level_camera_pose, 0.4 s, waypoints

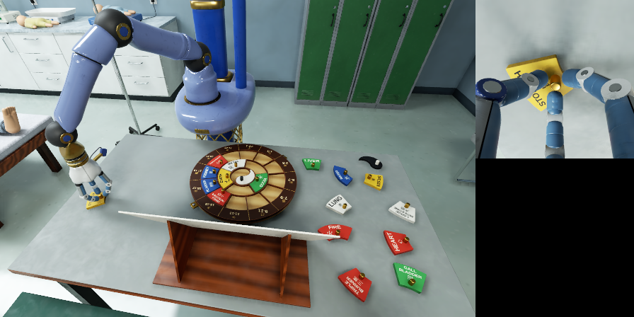R -499 628 562, 1 100 0, 68 0 -73, 17, tips 0 -17 147, 15 8 147, -14 8 147. Base. Camera 659, -2 65 76, 100 3 0
R375657391501600500568500427017t500500500i500500500m500500500 B500500500

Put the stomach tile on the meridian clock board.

R375658390501600500568500427000t500507500i493496500m507496500
